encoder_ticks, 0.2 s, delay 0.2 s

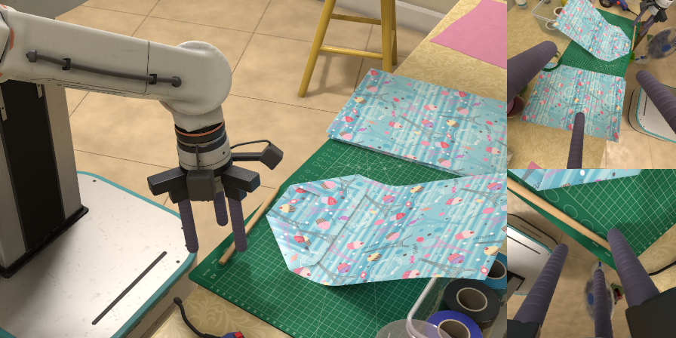R joints 110 47 50 120 59 69 -32, 536 -193 24, 18 -1 -98, 98 -6 18, 61. L joints 146 51 12 91 25 -65 117, 652 306 271, 24 -78 -57, -86 -44 24, 116. Torso joints 662. Camera 955 -825 771, -39 67 -64, 85 53 4
3294,2587,2618,3411,2716,2836,1686,61,3715,2632,2182,3085,2336,1310,3376,116,662

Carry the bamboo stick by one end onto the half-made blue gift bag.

3276,2582,2613,3402,2707,2821,1695,61,3715,2633,2182,3085,2336,1310,3376,116,662
